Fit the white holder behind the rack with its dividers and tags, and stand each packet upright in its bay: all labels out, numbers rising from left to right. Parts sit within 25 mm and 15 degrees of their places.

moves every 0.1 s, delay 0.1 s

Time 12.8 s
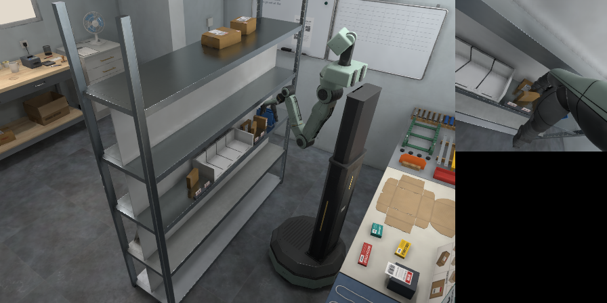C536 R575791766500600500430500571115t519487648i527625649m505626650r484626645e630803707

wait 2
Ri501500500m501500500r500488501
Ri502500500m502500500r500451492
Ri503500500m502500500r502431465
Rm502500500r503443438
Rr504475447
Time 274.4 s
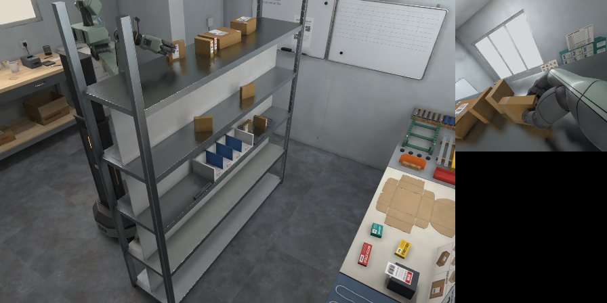C536 R420650708561549562571500430026t520534649i531578650m508578649r487552567e345706717

R499491500t500495500i500505500m500505500r500500501
R499480501t500491500i500509500m500509500r500498505
R499471501t500491500i500509500m500509500r500499506
R500465500i500505500r500499506
R500471500r500499506
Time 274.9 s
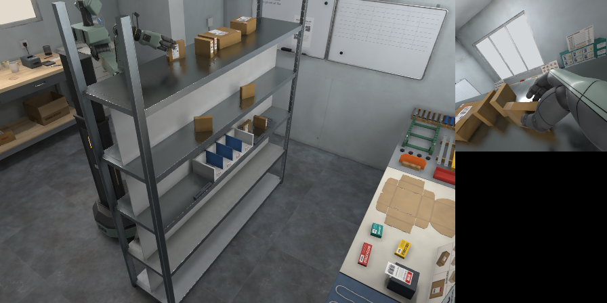C536 R420643708561549562571500430042t520525648i531587650m508587650r487551572e345699716

Rr500498505
R500498500r500498504
R500500500
hold
hold
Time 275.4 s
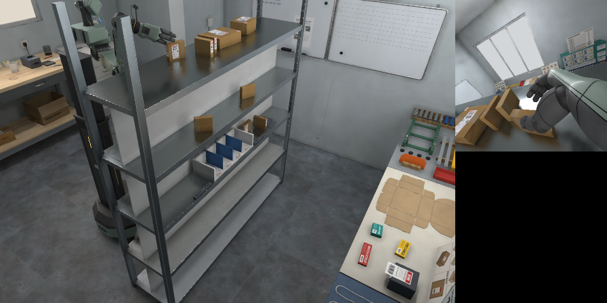C536 R420635708561549562571500430047t520523648i531589650m508589649r487548579e345692716

hold
R499498501
R499498501
hold
hold
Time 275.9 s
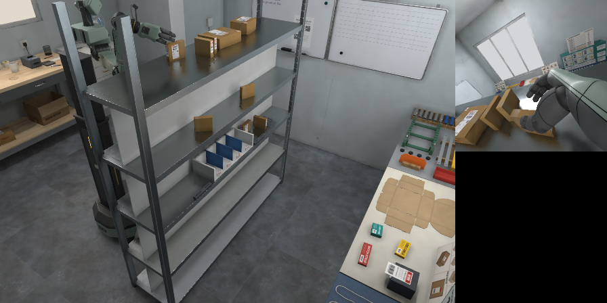C536 R420635708561549562571500430047t520523648i531589650m508589649r487548579e345692716

R496489501494501502500
R494476501488501504500
R496462499484502505500
R499454496482503506500
R504451496480504507500
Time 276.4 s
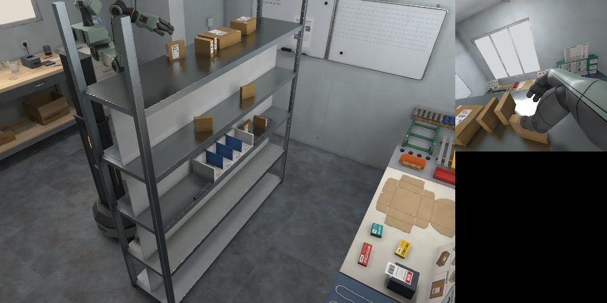C536 R419623707559563550570491429047t520523648i531589650m508589649r487548579e347679717

R510453498478505508500
R514460502477506510500
R518474509477506511500
R520484514477507512500
R519494515478507514500
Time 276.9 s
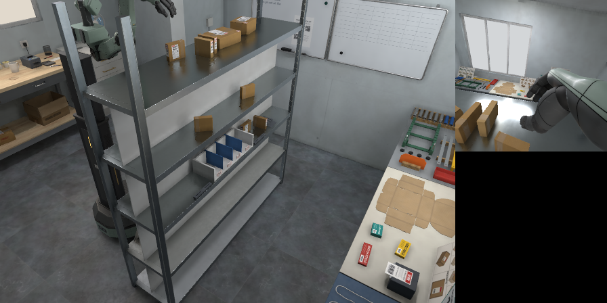C536 R425604706547587515568475431047t520523648i531589650m508589649r487548579e353646733

R518503516479506515500
R516509515479506517500
R512515514480506519500
R509519514481505522500
R506525512482505525500
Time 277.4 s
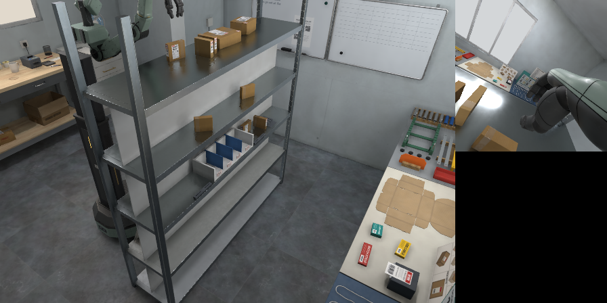C536 R431608712517596477569471434047t520523648i531589650m508589649r487548579e367641756

R503529510482506527500
R500532508482506529500
R498535506482505531500
R497536505483505530500
R497536503483506529500
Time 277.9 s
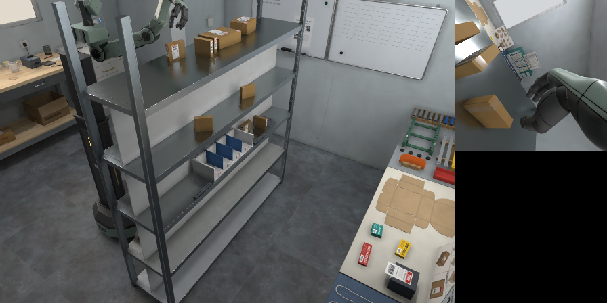C536 R429624715466578448574488434047t520523648i531589650m508589649r487548579e380651773

R498531501485505526500
R500524500489503519500
R501514499494502511500
R499506499498501505500
R498501500
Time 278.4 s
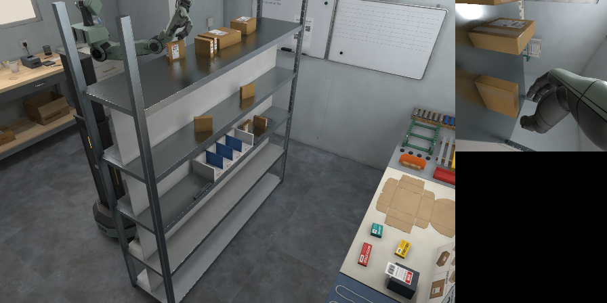C536 R428635715440550438572499431047t520523648i531589650m508589649r487548579e387669781

hold
hold
R501508500500501500500
R501517499500502500500
R500521499
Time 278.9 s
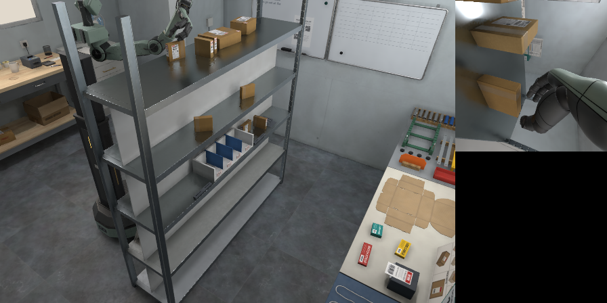C536 R427637715440550438571500430047t520523648i531589650m508589649r487548579e387671781

R500522499500501501500
R500520500
R499516501
R499509501
hold
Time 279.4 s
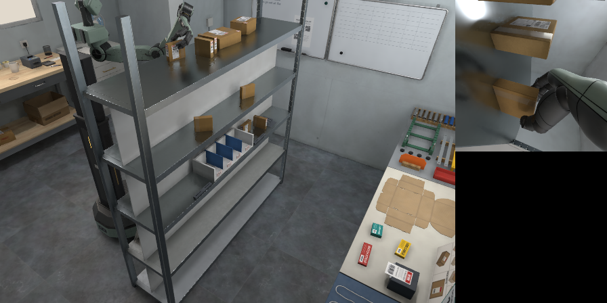C536 R427648715438550439571500429047t520523648i531589650m508589649r487548579e388682780

hold
Rt500501500i500499500m500499500
Rt500505500i500495500m500495500
Rt500508500i500492500m500492500
Rt500510500i500490500m500490500
Rt500510500i500494500m500494500
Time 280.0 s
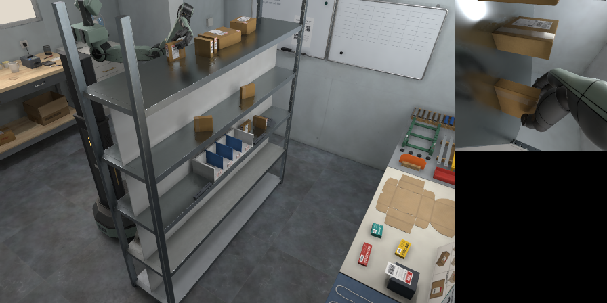C536 R427648715438550439570500429034t520529648i531582650m508582650r487548579e388683780

Rt500502500i500495500m500496500
Rt500498500i500499500m500499500
Rt500504499i500497499m500497499r500500499
Rt501512497i499495498m500495498r500500497
Rt501517495i499492497m500493497r500500496
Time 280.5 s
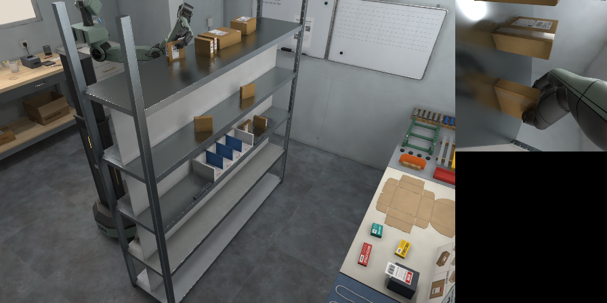C536 R427648715438550439570500429024t520534648i531577650m508577649r487548579e388683780

Rt501515496r500500496
Rt501515496i499491498m500492497r500500497
R500497500r500500497
R499488500r500501497
R499478500i499492498r500501497
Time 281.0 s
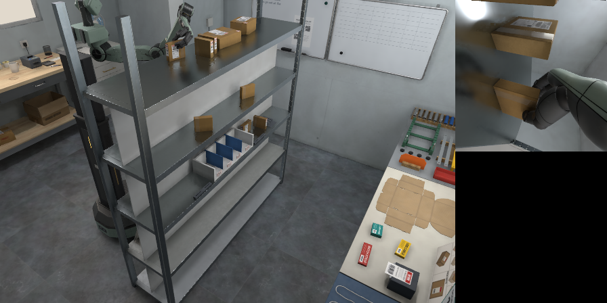C536 R428647715438550439570501429022t520535648i531576650m508576649r487548573e388682780

R499472501m499493498r500501497
R499469501500498499500
R499471501503491499500r500501498
R499474501506484499500
R500473500508477498500r500502498
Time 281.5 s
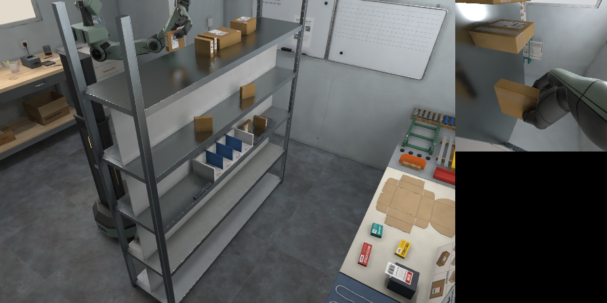C536 R428632715444552435577502436022t520535648i531576650m508576649r487550569e386668780

R502471498508471498500
R504475499507470498500
R506480499506471497500
R509487500504472497500
R511494501502472498500
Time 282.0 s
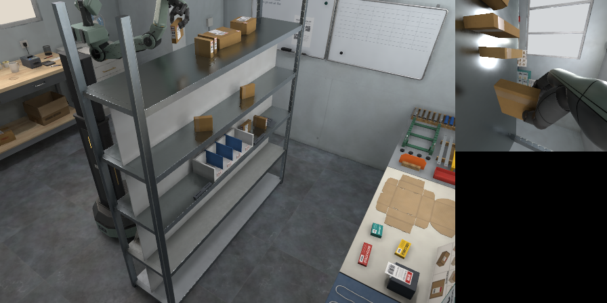C536 R432619715484562423599505483022t520535648i531576650m508576649r487552567e382659772

R512499502500471499500
R511505501499471499500
R510510500498470500500
R506514500497471499500
R503519500497471497500
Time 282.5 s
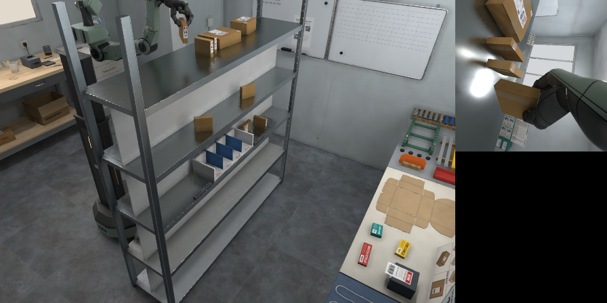C536 R440621716528560425593504537022t520535648i531576650m508576649r487552567e377663757

R500522500497472496500
R497524499497474495500
R496524498498475495500
R496521498499480496500
R496516498500485497500
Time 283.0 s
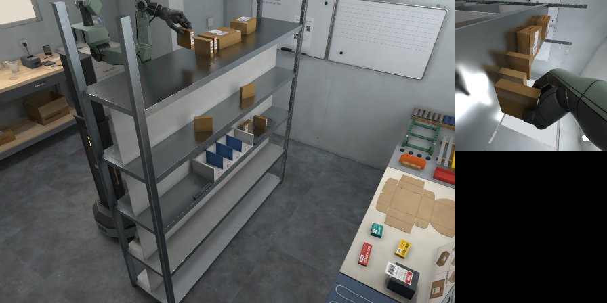C536 R441632716565551444565502576022t520535648i531576650m508576649r487552567e369679739

R498509500501492498500
hold
hold
hold
hold
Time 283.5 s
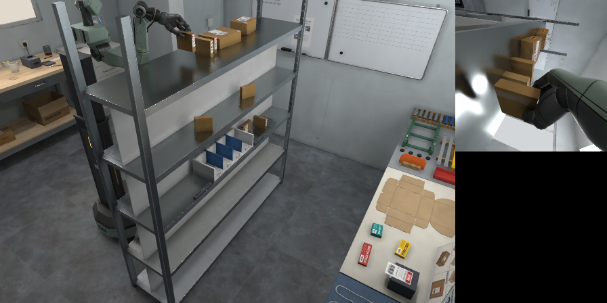C536 R441635717572549451557500582022t520535648i531576650m508576649r487552567e366685734

hold
R500500498
hold
R500500500
hold
hold
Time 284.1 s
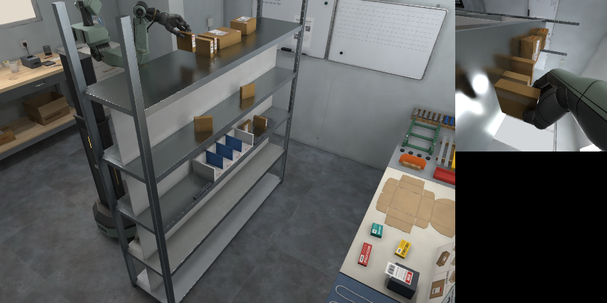C536 R441635716572549451557500582022t520535648i531576650m508576649r487552567e366684734

R499511501499498501500
R499522501499497501500
R500525500
R500522500
R500518500
